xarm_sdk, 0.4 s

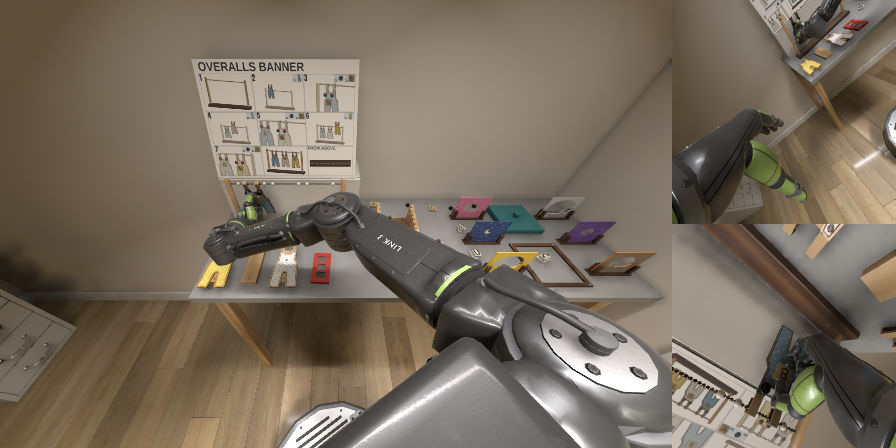R 696 -97 143, 81 -44 38, 33 -19 -93, 12, tips 18 28 107, 18 65 108, 7 45 62, -10 43 56, -22 42 51. L 328 483 239, 0 -1 -100, -81 58 -1, 96, tips 15 12 123, 21 -106 124, 4 -106 125, -13 -107 122, -28 -104 102. Base. Head -30 44. Camera 94 -37 563, 62 -36 -69, -49 -87 0
right.set_servo_cartesian([695.6, -97.4, 142.6, -67.7, -0.8, -118.9])
right.set_gripper_position(106)
right.move_thumb(18.0, 28.3, 106.9)
right.move_index(18.3, 65.5, 107.9)
right.move_middle(6.6, 45.1, 62.3)
right.move_ring(-10.4, 43.3, 55.6)
right.move_little(-22.0, 42.1, 50.9)
left.set_servo_cartesian([327.9, 483.4, 238.9, -179.5, -0.3, -125.7])
left.set_gripper_position(850)
left.move_thumb(15.0, 12.0, 123.1)
left.move_index(21.1, -105.6, 124.2)
left.move_middle(4.0, -106.2, 125.3)
left.move_ring(-12.5, -106.9, 121.5)
left.move_little(-28.1, -104.4, 102.2)
base.move(0.0, 0.0, 0.0)
head.move(-29.6, 44.0)

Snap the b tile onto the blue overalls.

right.set_servo_cartesian([695.4, -97.3, 142.7, -67.7, -0.7, -118.9])
right.set_gripper_position(163)
right.move_thumb(18.3, 23.6, 106.8)
right.move_index(18.8, 69.6, 107.9)
right.move_middle(6.6, 44.6, 64.3)
right.move_ring(-10.5, 42.5, 57.5)
right.move_little(-21.3, 41.0, 51.9)
left.set_servo_cartesian([327.9, 483.5, 238.9, -179.5, -0.3, -125.7])
base.move(0.3, 0.0, 0.0)
